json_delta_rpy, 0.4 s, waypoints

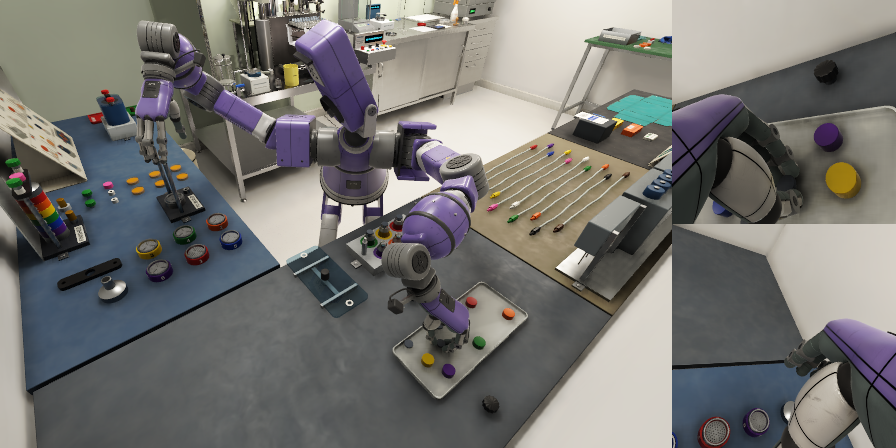R 402 -418 307, 0 0 -100, 100 0 0, 96, tips 15 -12 123, 21 106 124, 4 106 125, -13 107 122. L 678 201 19, 0 0 -100, -28 -96 0, 10, tips 16 -35 123, 24 -60 124, 7 -61 125, -10 -40 63. Base. Camera 1085 0 672, -77 -5 -64, -7 100 1

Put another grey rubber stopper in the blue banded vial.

{"right": {"position": {"x": 0.0, "y": 0.0, "z": 0.1}}, "left": {"position": {"x": -44.7, "y": -4.5, "z": 30.6}, "rotation": {"roll": 0.0, "pitch": 0.0, "yaw": -0.3}, "grip": 0.00, "thumb": {"thumb_x": -0.2, "thumb_y": -10.1, "thumb_z": -2.7}, "index": {"index_x": -1.3, "index_y": 4.2, "index_z": -0.7}, "middle": {"middle_x": -0.4, "middle_y": 7.2, "middle_z": -2.9}, "ring": {"ring_x": 0.0, "ring_y": 0.0, "ring_z": -3.6}}, "base": {"forward": -0.1, "left": 0.1, "turn_left": 0.0}}
